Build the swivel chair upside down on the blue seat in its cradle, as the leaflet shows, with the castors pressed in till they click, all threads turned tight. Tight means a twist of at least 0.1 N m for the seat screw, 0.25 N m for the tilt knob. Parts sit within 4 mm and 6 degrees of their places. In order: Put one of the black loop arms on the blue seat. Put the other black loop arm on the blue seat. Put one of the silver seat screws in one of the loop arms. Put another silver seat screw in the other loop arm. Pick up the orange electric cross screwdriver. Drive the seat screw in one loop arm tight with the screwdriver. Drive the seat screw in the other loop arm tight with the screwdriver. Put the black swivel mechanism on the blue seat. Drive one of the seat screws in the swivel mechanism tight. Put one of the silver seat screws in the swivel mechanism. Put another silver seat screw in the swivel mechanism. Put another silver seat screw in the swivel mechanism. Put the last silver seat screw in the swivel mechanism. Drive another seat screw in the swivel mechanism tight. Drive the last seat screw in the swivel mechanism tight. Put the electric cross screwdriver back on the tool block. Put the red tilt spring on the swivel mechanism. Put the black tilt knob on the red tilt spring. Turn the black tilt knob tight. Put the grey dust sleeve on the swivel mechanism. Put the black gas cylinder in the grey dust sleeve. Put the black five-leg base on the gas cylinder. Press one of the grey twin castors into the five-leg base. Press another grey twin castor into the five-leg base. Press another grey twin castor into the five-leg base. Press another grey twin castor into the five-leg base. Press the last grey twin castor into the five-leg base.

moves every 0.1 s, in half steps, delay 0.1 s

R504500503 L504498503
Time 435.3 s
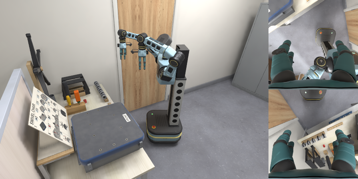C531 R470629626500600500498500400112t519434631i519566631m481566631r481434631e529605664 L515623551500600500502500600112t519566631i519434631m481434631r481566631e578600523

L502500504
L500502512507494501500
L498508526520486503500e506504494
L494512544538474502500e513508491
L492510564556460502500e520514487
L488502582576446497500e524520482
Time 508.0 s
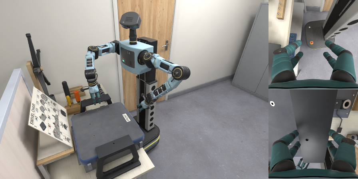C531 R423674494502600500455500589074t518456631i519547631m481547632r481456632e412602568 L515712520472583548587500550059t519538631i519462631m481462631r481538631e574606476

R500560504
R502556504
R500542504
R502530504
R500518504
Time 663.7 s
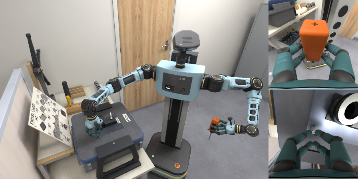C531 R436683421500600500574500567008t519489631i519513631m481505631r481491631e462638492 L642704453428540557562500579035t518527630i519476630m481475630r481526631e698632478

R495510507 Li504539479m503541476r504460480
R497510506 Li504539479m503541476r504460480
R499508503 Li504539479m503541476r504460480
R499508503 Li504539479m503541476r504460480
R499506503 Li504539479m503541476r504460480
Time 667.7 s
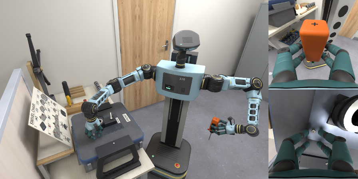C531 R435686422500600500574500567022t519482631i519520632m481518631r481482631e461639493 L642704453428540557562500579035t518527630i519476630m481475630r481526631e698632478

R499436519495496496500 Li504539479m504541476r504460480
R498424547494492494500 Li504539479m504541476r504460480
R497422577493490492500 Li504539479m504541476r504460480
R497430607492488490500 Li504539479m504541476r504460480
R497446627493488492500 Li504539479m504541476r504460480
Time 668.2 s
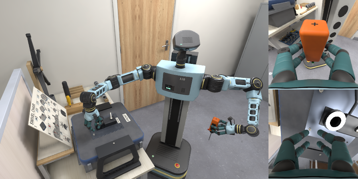C531 R435672431503600496570501571020t519482631i519518631m481518631r481482631e457635504 L642704453428540557562500579035t518527630i519476630m481475630r481526631e698632478

R497462641495488491500 Li504539479m504541476r504460480
R498476647496490493500 Li504539479m504541476r504460480
R499488649499490494500 Li504539479m504541476r504460480
R502498649500490496500 Li504539479m504541476r504460480
R504506648500490496500 Li504539479m504541476r504460480
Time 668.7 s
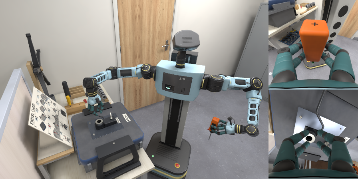C531 R434667463507599492564501576020t519482631i519518631m481518631r481482631e456627535 L641704453428540557562500579035t518527630i519476630m481475630r481526631e698632478

R504512648500490496500 Li504539479m504541476r504460480
R503516647500490496500 Li504539479m504541476r504460480
R505522646500490496500e571416605 Li504539479m504541476r504460480
R505528646501490497500e575430591 Li504539479m504541476r504460480
R506534645502492499500e578442580 Li504539479m504541476r504460480
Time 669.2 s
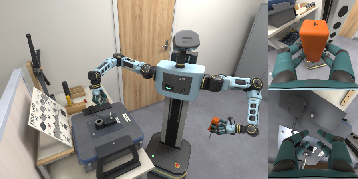C531 R435671490509599492559501581020t519482631i519518631m481518631r481482631e468609560 L642704454428540557562500579035t518527630i519476630m481475630r481526631e698632478

R505540643502492499500e577454570 Li504539479m504541476r504460480
R506542640502492499500 Li504539479m504541476r504460480
R509548637502490499500 Li504539479m504541476r504460480
R508552635503490501500 Li504539479m504541476r504460480
R510558631502490504500 Li504539479m504541476r504460480
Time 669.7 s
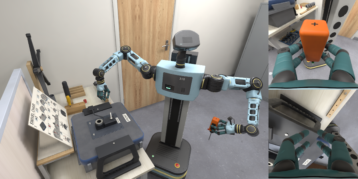C531 R436680518510599493554500584020t519482631i519518631m481518631r481482631e483601572 L642704454428540556562500579035t518527630i519476630m481475630r481526631e698632478

R509564629502490504500e553494535 Li504539479m504541476r504460480
R510570627503488505500e546502530 Li504539479m504541476r504460480
R511576624505488504500e536508524 Li504539479m504541476r504460480
R512584617505488504500e527514520 Li504539479m504541476r504460480
R513590611505488504500e516522516 Li504539479m504541476r504460480
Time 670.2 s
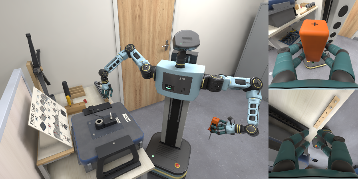C531 R438695544507600495547501588020t519482631i519518631m481518631r481482631e492602578 L642704454428540556562500579035t518527630i519476630m481475630r481526631e698632478

R513598602506488506500 Li504539479m504541476r504460480
R511606592505486509500 Li504539479m504541476r504460480
R510612577505486509500 Li504539479m504541476r504460480
R509614561505486509500e478550501 Li504539479m504541476r504460480
R507604542504488507500 Li504539479m504541476r504460480
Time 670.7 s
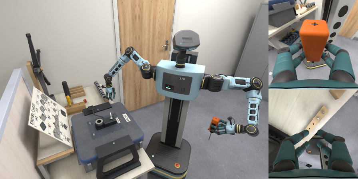C531 R441720564503600498538501593020t519482631i519518631m481518631r481482631e491609580 L642704454428540556562500579035t518527630i519476630m481475630r481526631e698632478

R505590525504490507500 Li504539479m504541476r504460480
R502564512 Li504539479m504541476r504460480
R500544504502496504500 Li504539479m504541476r504460480
Li504539479m504541476r504460480
R499510498501498502500 Li504539479m504541476r504460480
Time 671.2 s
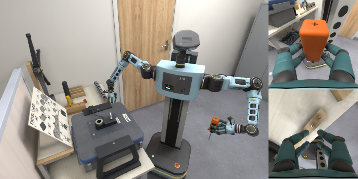C531 R441731566500600499534501594020t519482631i519518631m481518631r481482631e487616578 L642704454428540556562500579035t518527630i519476630m481475630r481526631e698632478

Li504539479m504541476r504460480
Li504539479m504541476r504461480
Li504539479m504541476r504461480
Li504539479m504541476r504460480
Li504539479m504541476r504460480
Li504539479m504541476r504460480
Li504539479m504541476r504461480
Li504539479m504541476r504461480
Li504539479m504541476r504460480
Li504539479m504541476r504460480
Li504539479m504541476r504460480
Li504539479m504541476r504461480
Li504539479m504541476r504461480
Li504539479m504541476r504461480
R499502498 Li504539479m504541476r504460480
Li504539479m504541476r504460480
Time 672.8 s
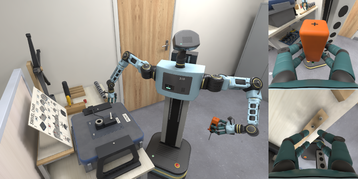C531 R441731566500600500534500594020t519482631i519518631m481518631r481482631e486616578 L642704454428540556562500579035t518527630i519476630m481475630r481526631e698632478

Li504539479m504541476r504461480
Li504539479m504541476r504461480
Li504539479m504541476r504461480
Li504539479m504541476r504460480
Li504539479m504541476r504460480
R499504498 Li504539479m504541476r504461480
R496512500 Li504539479m504541476r504461480
R491520500 Li504539479m504541476r504461480
R490522503 Li504539479m504541476r504461480
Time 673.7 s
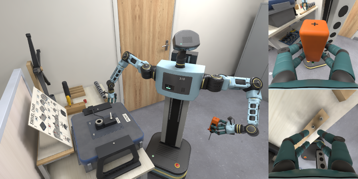C531 R440732566500600499533501594020t519482631i519518631m481518631r481482631e485617578 L642704454428540556562500579035t518527630i519476630m481475630r481526631e698632478

R492520502503500501500 Li504539479m504541476r504461480
R496518500 Li504539479m504541476r504461480
R498518501 Li504539479m504541476r504461480
R500516500500500500500 Li504539479m504541476r504461480
R500514500 Li504539479m504541476r504461480
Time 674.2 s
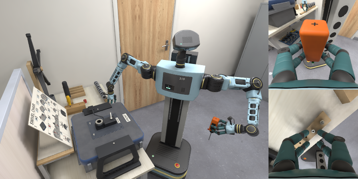C531 R439737566500600500534500594020t519482631i519518631m481518631r481482631e483620576 L642704454428540556562500579035t518527630i519476630m481475630r481526631e698632478

Li504539479m504541476r504461480
Li504539479m504541476r504461480
Li504539479m504541476r504461480
Li504539479m504541476r504461480
Li504539479m504541476r504461480
Ri500499500 Li504539479m504541476r504461480
Li504539479m504541476r504461480
Li504539479m504541476r504461480
Rr500500501 Li504539479m504541476r504461480
Li504539479m504541476r504461480
Li504539479m504541476r504461480
Rt500505500i500495500m500495500r500504501 Li504539479m504541476r504461480
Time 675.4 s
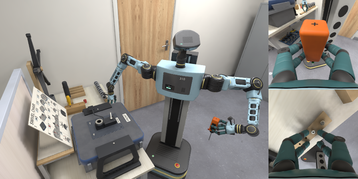C531 R439737566499600500534500594020t519482631i519518631m481518631r481482631e482620576 L642704454428540557562500579035t518527630i519476630m481475630r481526631e698632478

R500504500m500494500r500505500 Li504539479m504541476r504461480
R500502500t500505500i500494500r500505500 Li504539479m504541476r504461480
Rt500505500i500494500m500494500r500506500 Li504539479m504541476r504461480
R501500502t500505500i500495500m500494500r500506500 Li504539479m504541476r504461480
Rt500501500i500499500m500494500r500506500 Li504539479m504541476r504461480
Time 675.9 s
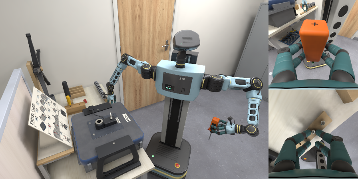C531 R439737566500600500534500594008t519489632i519513632m481510631r481488631e483620576 L642704454428540556562500579035t518527630i519476630m481475630r481526631e698632478

Rm500494500r500506500 Li504539479m504541476r504461481
Rr500506500 Li504539479m504541476r504461481
Rt500503499i500497499m500498499r500502499 Li504539479m504541476r504461480
Li504539479m504541476r504461480
Li504539479m504541476r504461480
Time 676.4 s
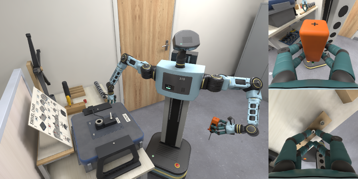C531 R439737566500600500534500594008t519489631i519513632m481506632r481492632e483620576 L642704454428540556562500579035t518527630i519476630m481475630r481526631e698632478

Li504539479m504541476r504461481
Li504539479m504541476r504461481
Li504539479m504541476r504461480
Li504539479m504541476r504461480
R500498500 Li504539479m504541476r504461480
R500490500 Li504539479m504541476r504461481
R500480500 Li504539479m504541476r504461481
R500474500e514486508 Li504539479m504541476r504461481
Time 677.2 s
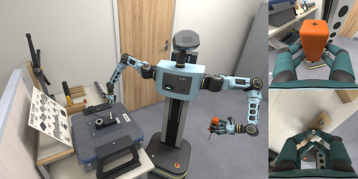C531 R439736566500600500534500594007t519489631i519513632m481506631r481492631e483619576 L642704454428540556562500579035t518527630i519476630m481475630r481526631e698632478

R499464498500498500500e520482512 Li504539479m504541476r504461480
R498450496499494498500e526474513 Li504539479m504541476r504461480
R497428490498490496500e531468515 Li504539479m504541476r504461481
R496406477499482494500e534456513 Li504539479m504541476r504461481
R495388457499478494500 Li504539479m504541476r504461481
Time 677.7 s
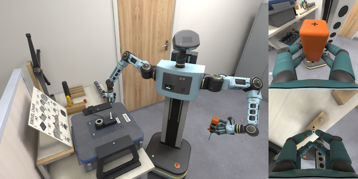C531 R439724565501600500529500596007t519489631i519513632m481506631r481492631e488613579 L642704454428540556562500579035t518527630i519476630m481475630r481526631e698632478

R494378439499474494500 Li504539479m504541476r504461480
R496378422499474494500 Li504539479m504541476r504461480
R498384410499474494500e514462497 Li504539479m504541476r504461481
R503392398499476494500 Li504539479m504541476r504461481
R508400390499476494500 Li504539479m504541476r504461481
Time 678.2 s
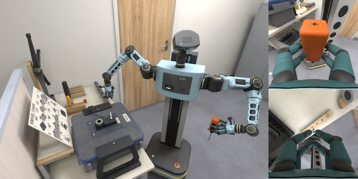C531 R438702552504600500513499599007t519489631i519513632m481506631r481492631e493603579 L642704454428540557562500579035t518527630i519476630m481475630r481526631e698632478

R514408385498478496500 Li504539479m504541476r504461480
R521414379498478496500 Li504539479m504541476r504461480
R527422374498480496500 Li504539479m504541476r504461481
R532430371498480496500e464506481 Li504539479m504541476r504461481
R537438368499482498500 Li504539479m504541476r504461481
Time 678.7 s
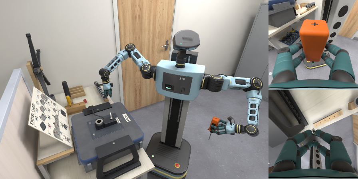C531 R443682525506600501496499600007t519489631i519513632m481506631r481492631e489600576 L642704454428540557562500579035t518527630i519476630m481475630r481526631e698632478

R542444368499482498500 Li504539479m504541476r504461481
R547452365498482501500 Li504539479m504541476r504461481
R551460365498482501500 Li504539479m504541476r504461481
R558468364498484501500 Li504539479m504541476r504461481
R560474364497484499500 Li504539479m504541476r504461481
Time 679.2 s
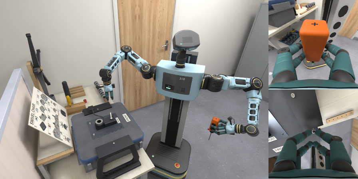C531 R451673501505600502485499599007t519489631i519513632m481506631r481492631e476604567 L642704454428540557562500579035t518527630i519476630m481475630r481526631e698632478

R565482364497484499500 Li504539479m504541476r504461481
R567490365496484502500 Li504539479m504541476r504461481
R571498368496486502500 Li504539479m504541476r504461481
R572506369496486502500 Li504539479m504541476r504461481
R574516373496486502500 Li504539479m504541476r504461481
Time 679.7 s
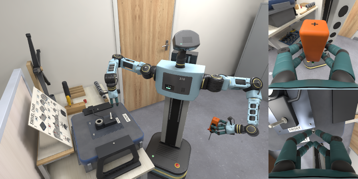C531 R466670470504600502473499596007t519489631i519513632m481506631r481492631e459620546 L642704454428540557562500579035t518527630i519476630m481475630r481526631e698632478

R574526377497484504500e469604353 Li504539479m504541476r504461481
R571536388497484504500 Li504539479m504541476r504461481
R563546406496484505500 Li504539479m504541476r504461481
R548550430496486505500 Li504539479m504541476r504461481
R532546458496488505500 Li504539479m504541476r504461481
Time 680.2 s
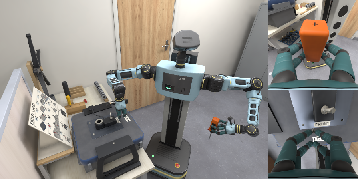C531 R479678448501600501463499593007t519489631i519513632m481506631r481492631e456638519 L642704453428540557562500579035t518527630i519476630m481475630r481526631e698632478

R516536480 Li504539479m504541476r504461481
Li504539479m504541476r504461481
Lt499472489i504539479m504541476r504461481
Li504539479m504541476r504461481
Li504539479m504541476r504461481
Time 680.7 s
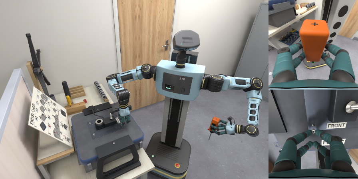C531 R481682445500600500460500591007t519489631i519513632m481506631r481492631e456641517 L642704453428540557562500579035t518527630i519476630m481475630r481526631e698632478

Lt500472489i504539479m504541476r504461481
Li504539479m504541476r504461481
Li504539479m504541476r504461481
Li504539479m504541476r504461481
Li504539479m504541476r504461481
Li504539479m504541476r504461481
Li504539479m504541476r504461481
Li504539479m504541476r504461481
Li504539479m504541476r504461481
Li504539479m504541476r504461481
Li504539479m504541476r504461481
Li504539479m504541476r504461481
Li504539479m504541476r504461481
Li504539479m504541476r504461481
Li504539479m504541476r504461481
Li504539479m504541476r504461481
Li504539479m504541476r504461481
Li504539479m504541476r504461481
Li504539479m504541476r504461481
Li504539479m504541476r504461481
R499500503 Li504539479m504541476r504461481
R495502503 Li504539479m503541476r504461481
R492506502 Li504539479m503541476r504461481
R491508500 Li504539479m503541476r504461481
R490510499 Li504539479m503541476r504461481
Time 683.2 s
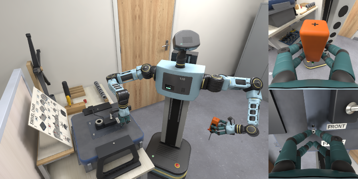C531 R480683445500600500460500591007t519489631i519513632m481506631r481492631e456641517 L642704453428540557562500579035t517527630i519476630m481475630r481526631e698632478

R493510499 Li504539479m503541476r504461481
R496510500 Li504539479m503541476r504461481
R498508501 Li503539479m503541476r504461481
R498508501 Li503539479m503541476r504461481
R499506503 Li503539479m503541476r504461481
